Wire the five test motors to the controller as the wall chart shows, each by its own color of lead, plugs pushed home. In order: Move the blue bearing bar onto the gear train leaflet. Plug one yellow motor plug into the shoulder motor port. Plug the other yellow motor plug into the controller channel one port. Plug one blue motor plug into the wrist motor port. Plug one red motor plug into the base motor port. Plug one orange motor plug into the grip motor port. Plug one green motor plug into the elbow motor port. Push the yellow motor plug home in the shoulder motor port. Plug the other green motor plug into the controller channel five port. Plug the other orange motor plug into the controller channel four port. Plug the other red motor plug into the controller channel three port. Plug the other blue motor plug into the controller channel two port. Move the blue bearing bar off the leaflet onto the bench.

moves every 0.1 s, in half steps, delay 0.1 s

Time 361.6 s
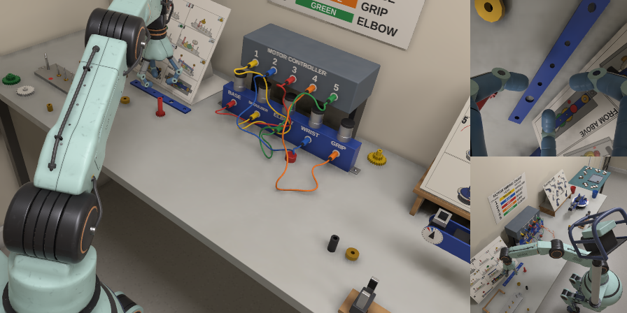C540 R454672538500600500561500580050t500467634i529517634m472516634e448598451

hold
hold
R502520504
R503540506500502500500
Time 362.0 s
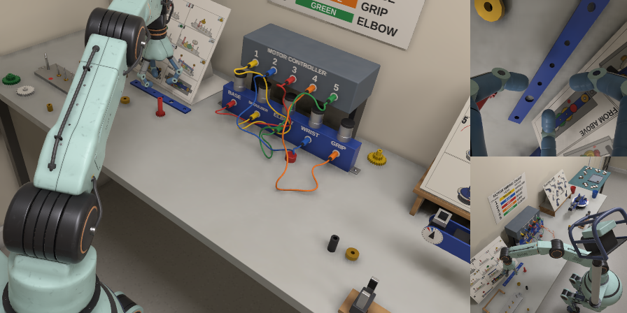C540 R454672538500600500561500580050t500467634i529517634m472516634e448597451

R501542506
R500536502500502500500
R500532500
R500530500
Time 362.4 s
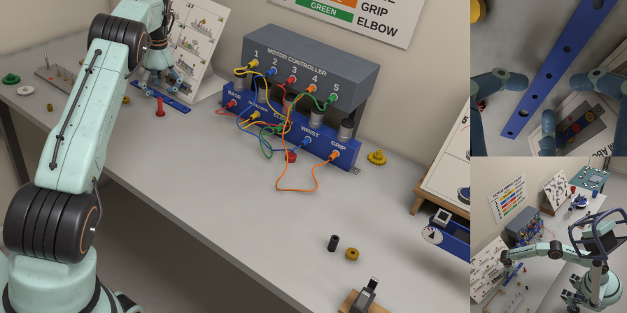C540 R454681539500600500562500579050t500467634i529517634m472516634e448601453

R500518502
hold
hold
Rt500504499i495497499m504498499
hold
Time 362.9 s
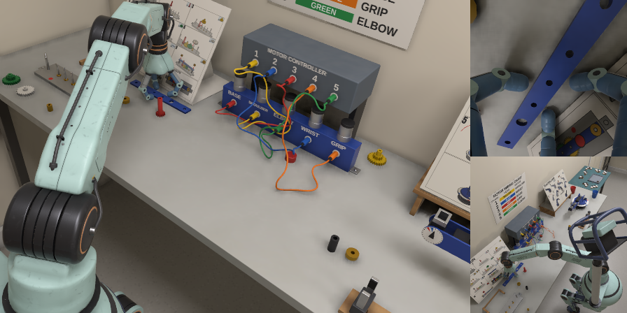C540 R454684539500600500562500579050t500467634i529517634m471516634e448602454

hold
Ri495497499m505497499
Ri495497500m505498500
Rt500496501m505498500
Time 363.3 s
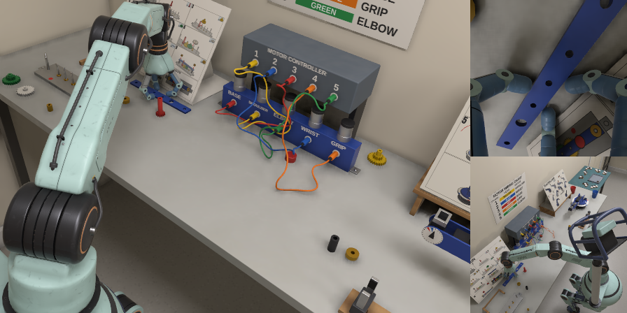C540 R454684539500600500562500579040t500471633i524514633m476514633e448602454

Ri496497500m505498500
Ri495497500m505497500
Ri495497500m505497500
Ri495497500m505497500
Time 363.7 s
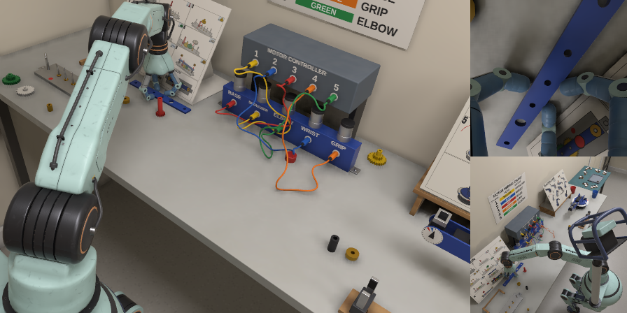C540 R454684539500600500562500579033t500468633i519511633m482511633e448602454

Ri495497499m505497499
Ri495497499m505497499
Ri495497500m505497500
Rm504497500
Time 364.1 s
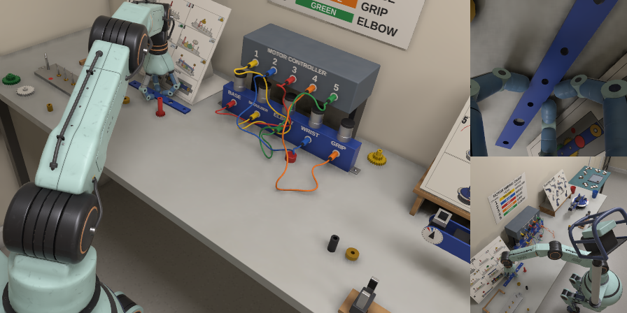C540 R454684539500600500562500579025t500468633i513507633m487508633e448602454

Ri496497500m504497500
Ri498498499m505497499
Ri500500499m505497499
Rm505496499
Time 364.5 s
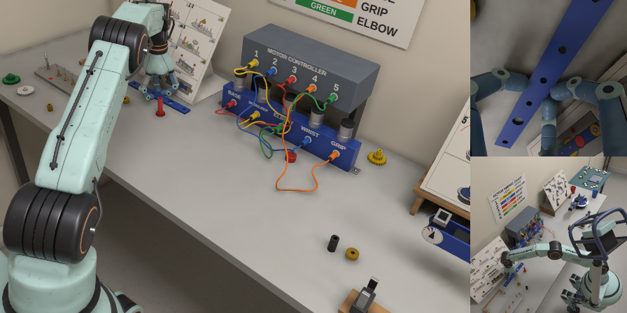C540 R454684539500600500562500579020t500467634i509506633m492506633e448602454

Rt500503499i495497497m503497496
Rt500507498i491495494m506495493
Rt500510497i489493492m509493491
hold
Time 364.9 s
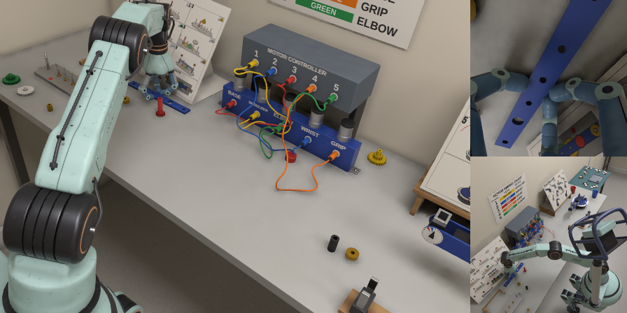C540 R454684539500600500562500579017t500467633i507505632m495505632e448602454

Rt500509497
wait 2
R500486498
R498466498
R496444497
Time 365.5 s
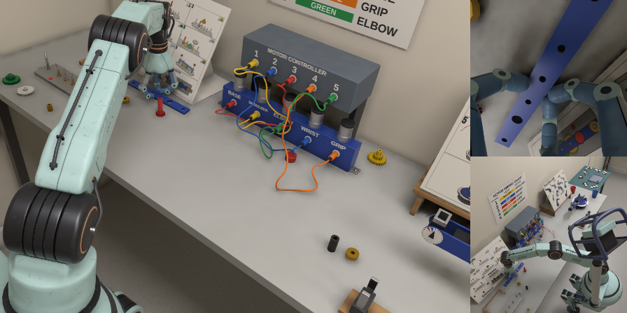C540 R454681539500600500562500579015t500468634i506504631m495504632e448601453

R495428493
R494416487
R491414479498496500500
R488436451498486500500
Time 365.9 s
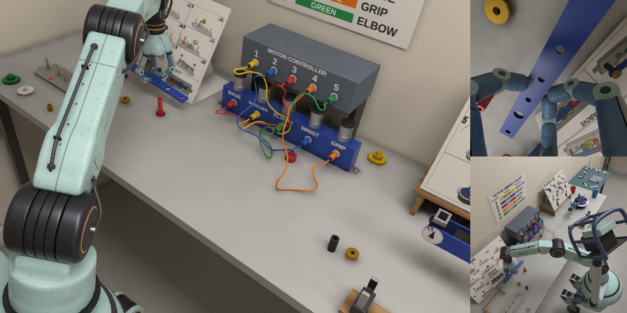C540 R453666537500600500561500579015t500468634i506504631m495504632e448595450

R487464423500478498500
R489482407500472500500
R490492404498468500500
R498500405498464500500
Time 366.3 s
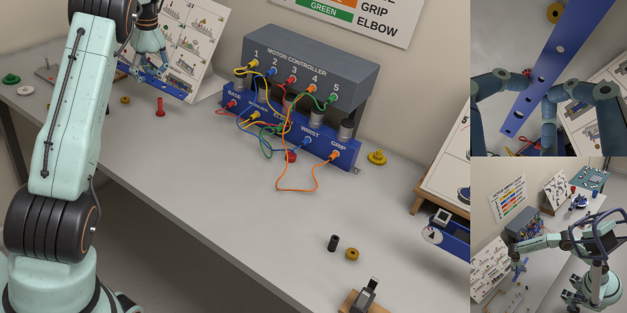C540 R450658520500600501546499589015t500468634i506504631m495504631e448577436

R506504405498458500500
R517506405496452500500
R523510409496450500500
R527512410498450500500
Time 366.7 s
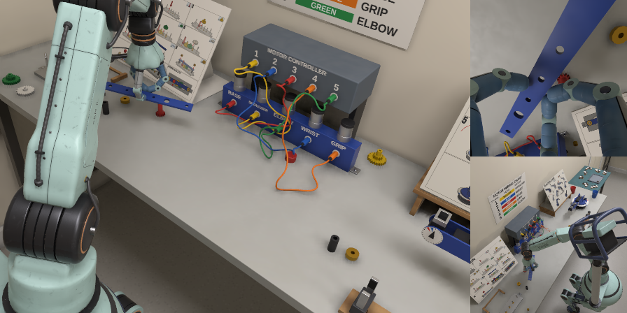C540 R453659499500600500515499599015t500468634i506504631m495504631e449564420

R529512410498446500500
R531514411498446500500
R536518413498446498500
R542522418498446498500
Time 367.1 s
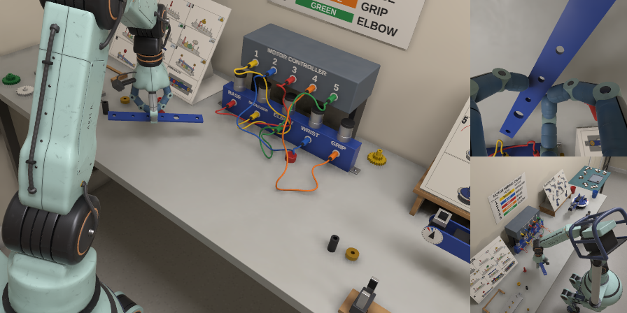C540 R460663480500600501474499597015t500468634i506504631m495504631e450557405

R550524427498448500500
R558532434496450500500
R564536444498452498500
R561536454498456498500
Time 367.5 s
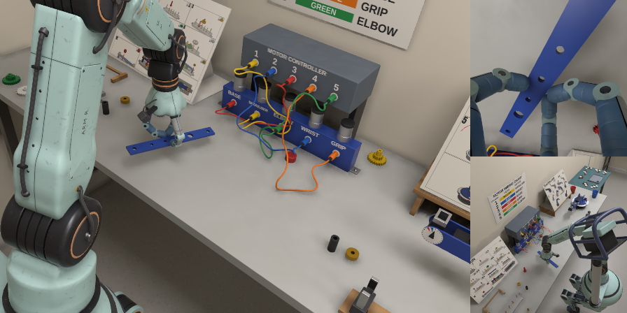C540 R471669464500600500440500580015t500468634i506504631m495504631e451554397

R556530463498464498500
R545524474498472498500
R532518482500482498500
R515510490500490500500
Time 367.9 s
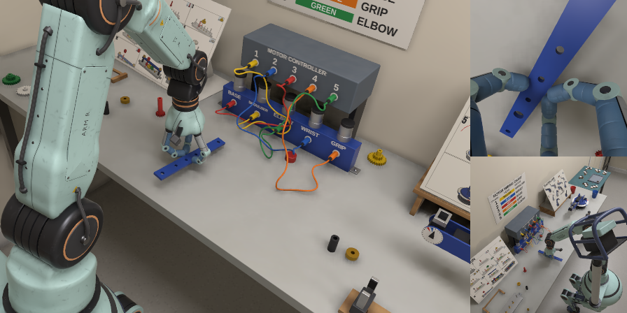C540 R483675457500600500422500562015t500468634i506504631m495504631e454555397

hold
R500500500
hold
R502500502
R512498515500500498500
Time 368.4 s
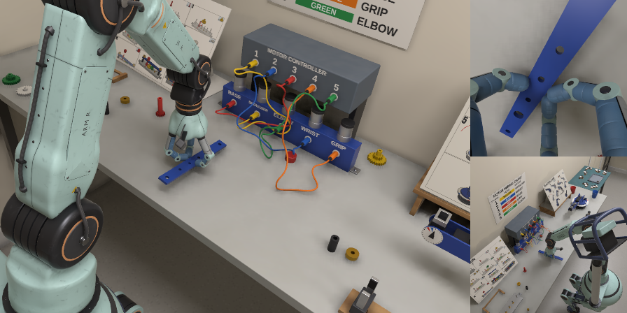C540 R484676456500600500420500560015t500468634i506504631m495504631e454555398

R524500527
R531502537
R533504536
R524512529
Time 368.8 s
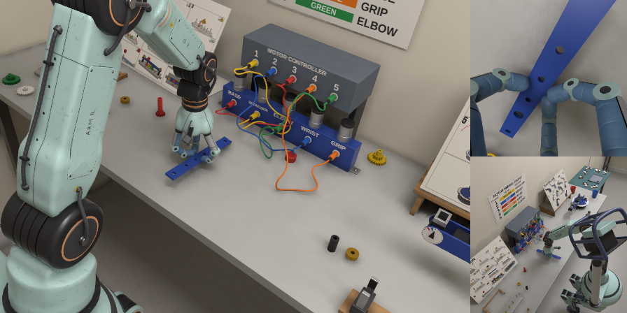C540 R488677461501600500420501560015t500468634i506504631m495504631e457557402

R514518518
R507520509
R502520504
R500518502
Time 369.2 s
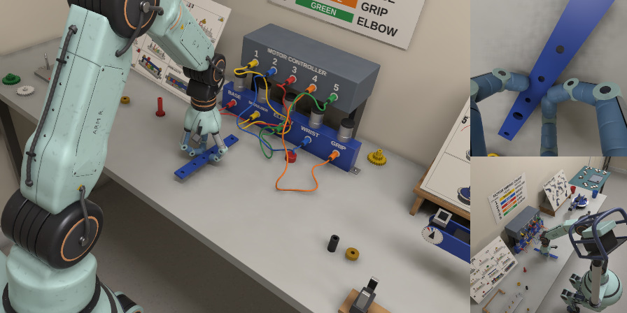C540 R492680466500600500420501560015t500468634i506504631m495504631e460560407

R500518500
hold
hold
R500508500m508494493
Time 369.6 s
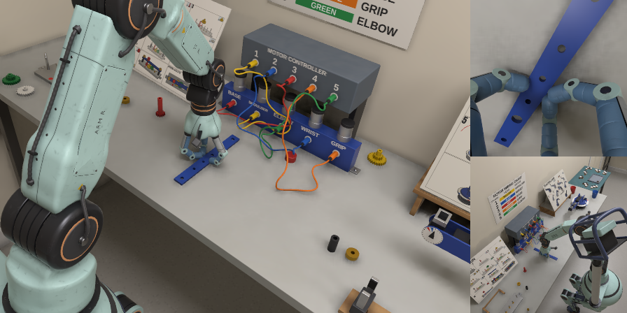C540 R492683466501600500420501560015t500468633i506504631m495504632e461561409

Rt500506498i499498497m501498497
R500506500t500502500i512506502m487506501
Rt500499501i521511503m478511502
Rt500498502i522512503m477512503
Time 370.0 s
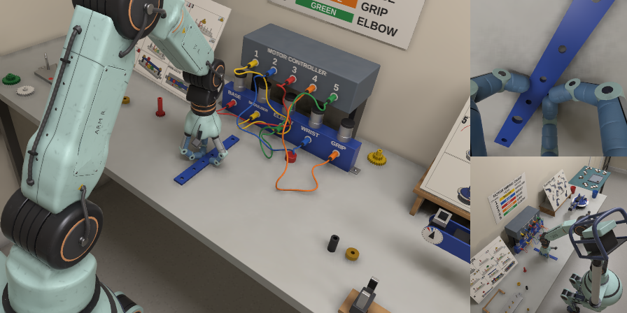C540 R492683466501600500420501560018t500469633i509506631m492506631e461561409

Rt500497502i514507502m486508502
Rm494503501
Ri504502501m497501501
hold
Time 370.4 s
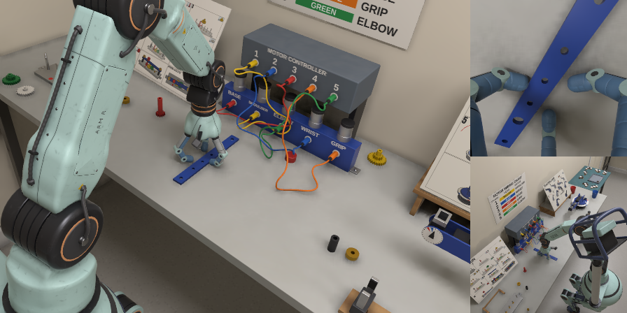C540 R492683466501600500420501560049t500466634i528516634m472517634e461561409

hold
R500482498t500494508i510506512m490505512
R501462496t500472511i523514513m477513513
R501440492t500467510i528516509m471516509
R501424488t500476504i519511502m481511502
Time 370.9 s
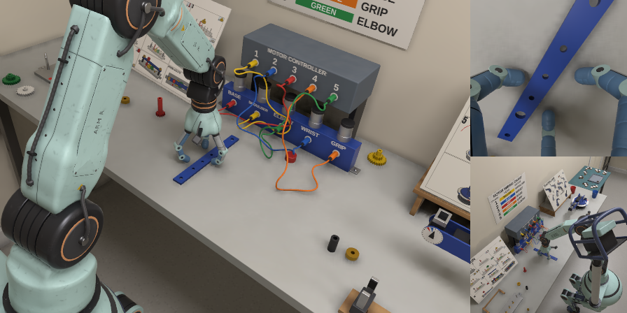C540 R492679466501600500420501560075t500456643i540523644m460523644e460560407

R495418476t500491501i508505500
R492422467500500502500
R489426459
R486430455
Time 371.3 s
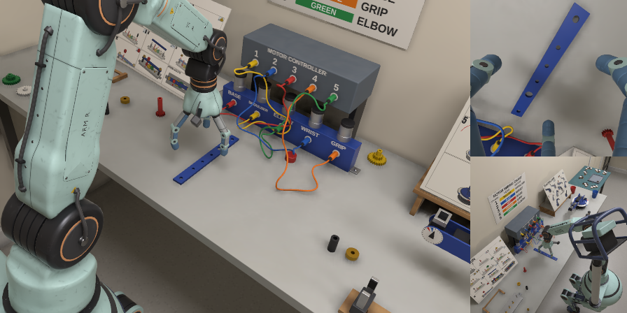C540 R492662461500600501420500560118t500433647i558534647m442533647e454554395

R484430456498500500500
R486434455
R489444463
R491460475
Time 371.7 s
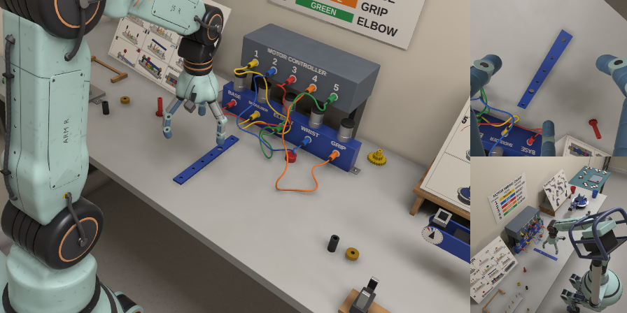C540 R489647451500600501420500560118t500433647i558534647m442533647e446550382

R494480487
hold
hold
hold
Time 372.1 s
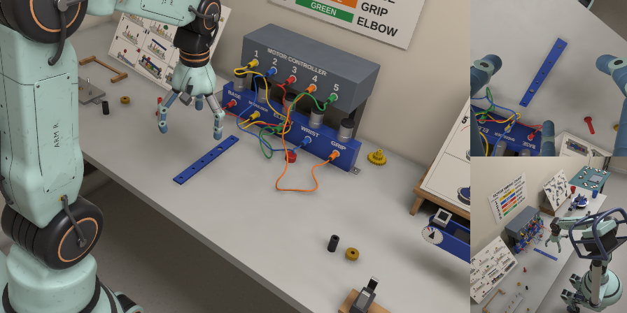C540 R487641447500600500420500560118t500433647i558534647m442533647e443549377

hold
hold
hold
hold
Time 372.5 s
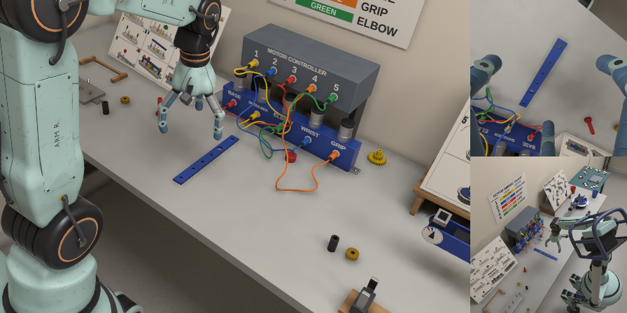C540 R487641447500600500420500560118t500433647i558534647m442533647e443549378

hold
hold
hold
hold
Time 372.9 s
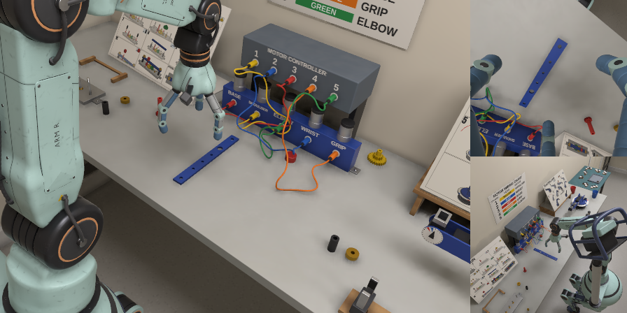C540 R487641447500600500420500560118t500433647i558534647m442533647e443549378

done
